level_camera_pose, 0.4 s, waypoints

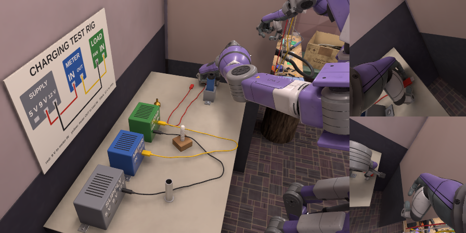R 387 539 1165, 0 100 0, -69 0 72, 9, tips 18 30 106, 18 64 108, 6 43 74, -10 40 66. L 148 735 1115, 0 100 0, 89 0 -46, 14, tips 18 -26 107, 17 -67 108, 6 -43 73, -10 -40 65. Base. Camera 732, 0 64 77, 100 0 0
R597635541500600500431500572009t500500500i500500500m500500500r500500500 L537684529500600500589500454014t500500500i500500500m500500500r500500500 B500500500

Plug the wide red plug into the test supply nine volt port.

Rr500500499 L536684526500600500589500454014m500500501
